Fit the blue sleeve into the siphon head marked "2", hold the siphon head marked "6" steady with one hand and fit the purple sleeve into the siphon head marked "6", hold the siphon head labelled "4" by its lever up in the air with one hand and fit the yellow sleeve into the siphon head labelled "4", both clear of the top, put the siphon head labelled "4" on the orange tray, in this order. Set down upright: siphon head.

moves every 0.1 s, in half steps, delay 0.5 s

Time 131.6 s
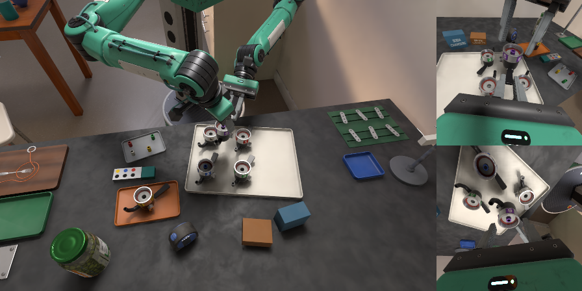C552 R503625368527593525435498576060e414581409 L511634382470549418406500535017e570597510

hold
R501496502500500500460
R501496502500500500460
R501496504500500500460
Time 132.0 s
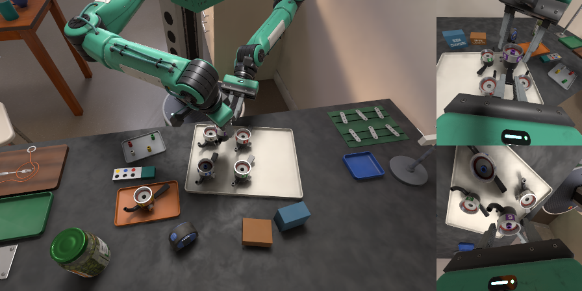C552 R503630368527593525435498576060e414581409 L511634382470549418406500535017e570597510

R501496504500500500490
R499496504500500500490
R499498504500500500490
hold
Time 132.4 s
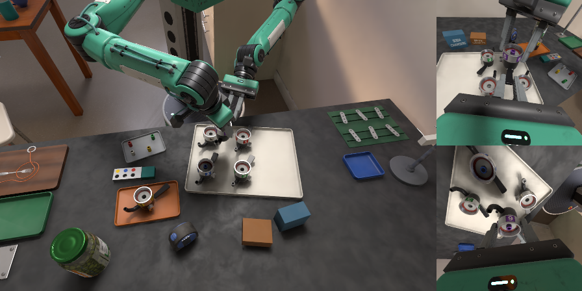C552 R503629368527593525436498576050e414581409 L512634382470549418406500535017e570597510

hold
hold
hold
L499496502498500501517
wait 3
L503494512
L507484523
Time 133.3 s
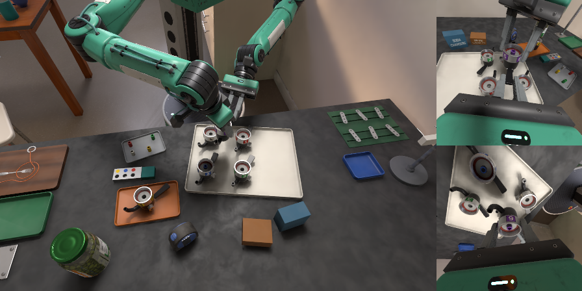C552 R503630368527593525436498576050e414581409 L512634382470548418406500535017e570597510

L512474534
L514468540
R512498497498504501500 L511470537
R531502485498508501500 L508478527
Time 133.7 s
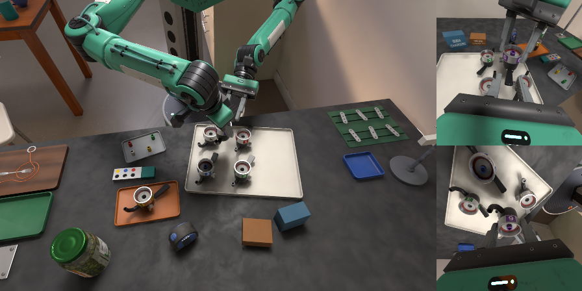C552 R503630368527593525435498576050e414581409 L512633383470548418406500535034e571598511

R556506469498514501500 L505488517
R580508454498520501500
R597504447498524501500
R601498446496526499500
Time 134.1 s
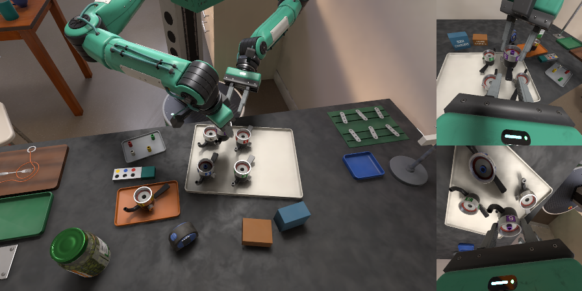C552 R504630367527593524436498577050e414582409 L514628390470548418406501535034e579598515

R601502446496526499500e621498492 L499496504
R598512444496526499500
R586528452496526501500
R567546464496524501500
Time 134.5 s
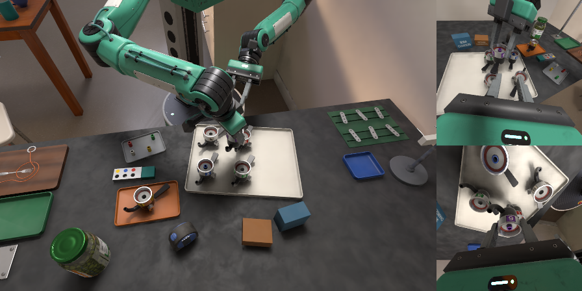C552 R517632360529593521445498583050e432585405 L515627392470548418406500535034e580598516

R539550478496518499500
R514544492498512499500
R499528498
hold
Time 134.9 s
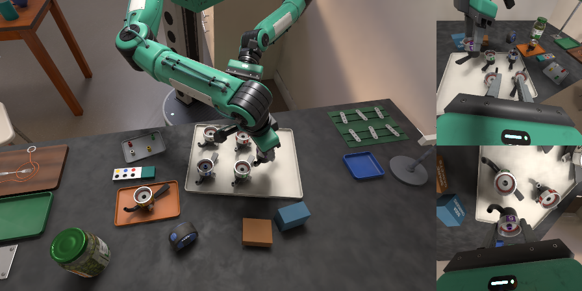C552 R538634347532594514461499592050e456585405 L515626392470548418406500535034e580598516

hold
R499496504
hold
hold
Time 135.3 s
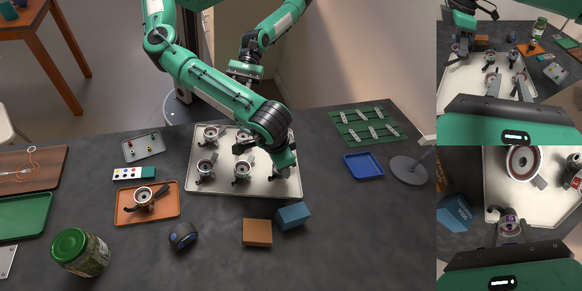C552 R545645342533594510472500596050e464588407 L515627392470548418406500535034e580598516

hold
hold
hold
hold
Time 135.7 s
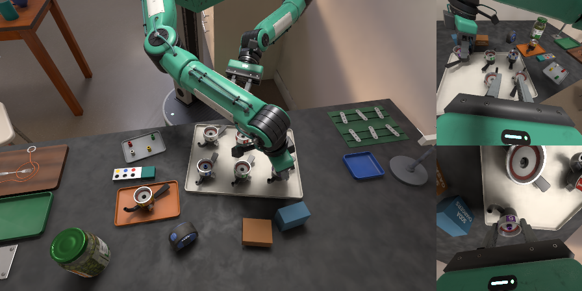C552 R545646342533594509472500596050e464589407 L515626392470548418406500535034e580598516

R497494505
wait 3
R501508504
R501518504
R499520504
R499512502
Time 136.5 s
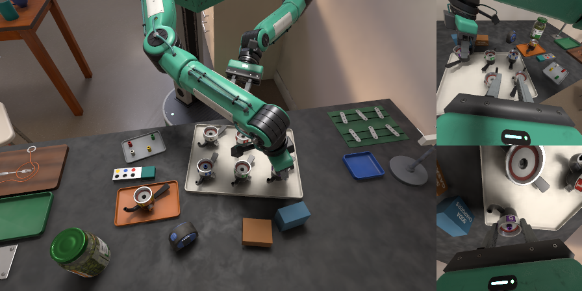C552 R544646343533594509473500596050e463589407 L515626392470548418406500535034e580598516

R499510502
R499508504
hold
R499500504
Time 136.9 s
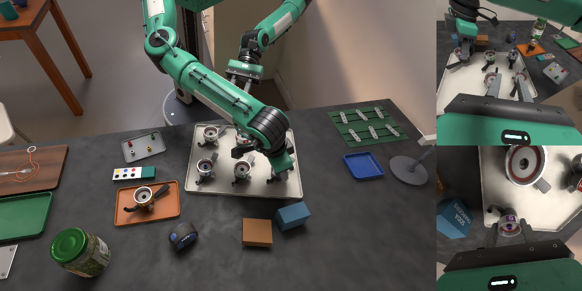C552 R545649343533594510473500596050e464590407 L515627392470548418406500535034e580598516

hold
hold
R499500504500500500517
hold
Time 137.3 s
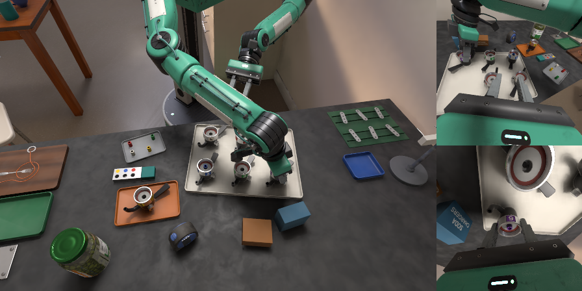C552 R545651343533594509472500596050e465591407 L515626392470548418406500535034e580598516

hold
hold
hold
hold
R499486502
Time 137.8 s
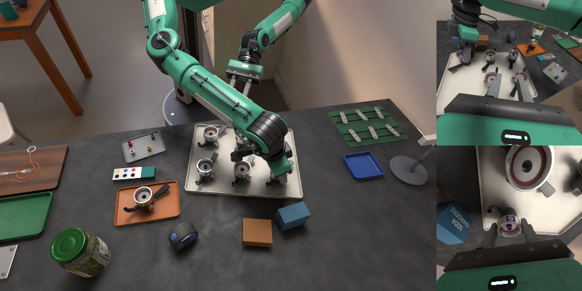C552 R545651343533594510472500596067e465591408 L515627392470548418406500535034e580598516

R499468502
R492452502499500502500
R479446500497500505500
R452454493498498507500e471472487
R421474485496498509500e451480487
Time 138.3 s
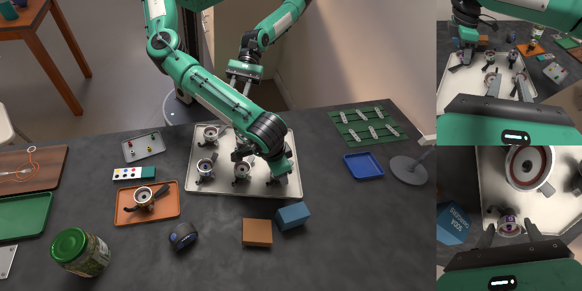C552 R545651343533594510472500596067e465591407 L515626392470548418406500535034e580598516

R396486480496498509500
R389490478496496509500
R389490478496496509500
R389490478499498511500
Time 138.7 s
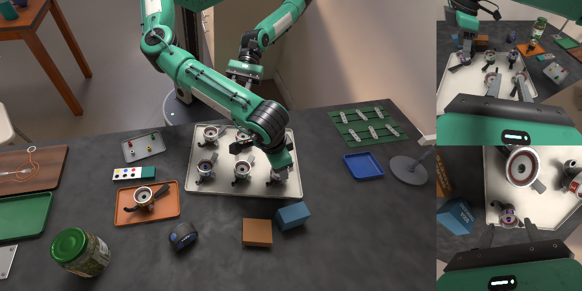C552 R538641341529595508472500596067e459586405 L515626392470548418406500535034e580598516

R389490478499498511500
R389490478496496509500
R389492478496496509500
R389492478497498511500
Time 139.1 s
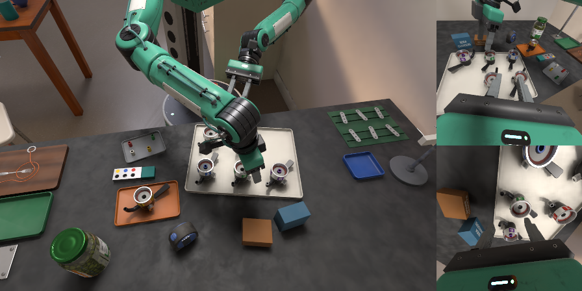C552 R514639336522597506470501595067e443584404 L515626392470548418406500535034e580598516

R391490477495498512500e456480505
R389490478495498510500
R389488478496496509500
R389490478496496509500
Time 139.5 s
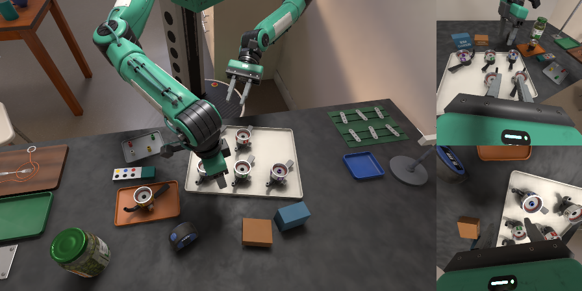C552 R493638332516599505468500595067e430582405 L515626392470548418406500535034e580598516

R396492478496498509500
R403496480496498509500
R430508487496498509500
R458526493496498507500
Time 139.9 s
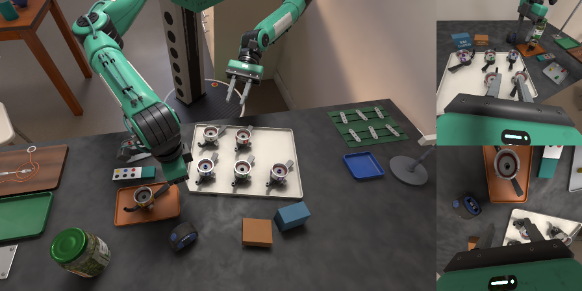C552 R469636327509600503466500594067e418578407 L515626392470548418406500535034e580598516

R483534499
R496526501499500502500
R499514504
hold
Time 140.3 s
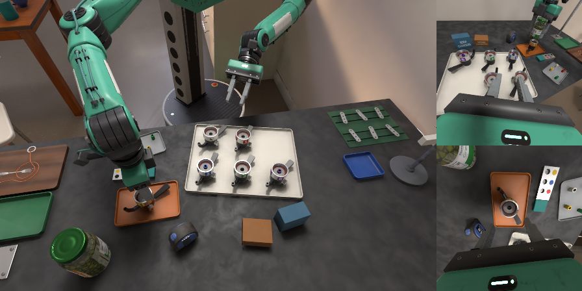C552 R449636323502600501464500593067e412577409 L515626392470548418406500535034e580598516

hold
R501496502
hold
hold
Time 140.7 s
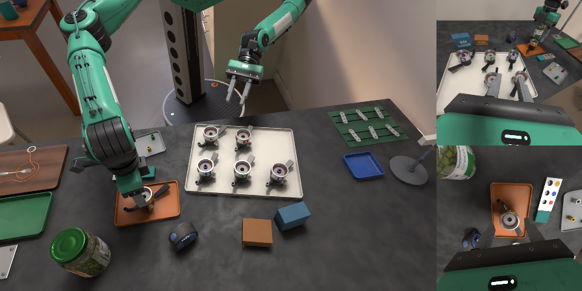C552 R447643323500600500464500593067e412579409 L515627392470548418406500535034e580598516

hold
hold
hold
hold
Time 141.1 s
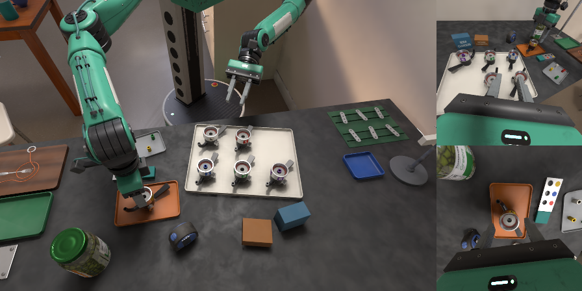C552 R447643323500600500464500593067e412579409 L515626392470548418406500535034e580598516

R501498504
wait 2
R501496502
R501498502500498500500
R501504504500494500500
R504514505500490500500
R504522505500492500500
R502526506
R502524506
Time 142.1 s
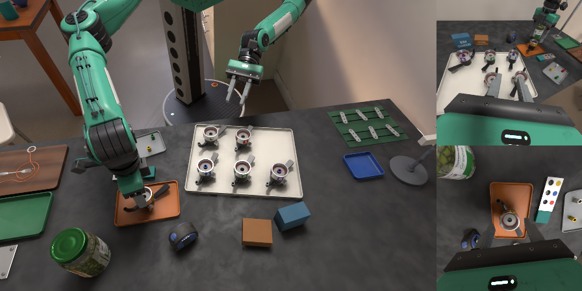C552 R448643322500600500463500593067e413579409 L515626392470548418406500535034e580598516

R501518504
hold
hold
hold
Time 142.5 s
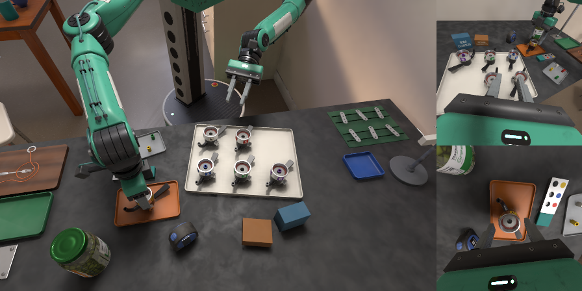C552 R448648323500600500459500591067e413581409 L515627392470548418406500535034e580598516

R499496504500500500460
R499498504500500500460
R499498502500500500460
R501498502500500500490
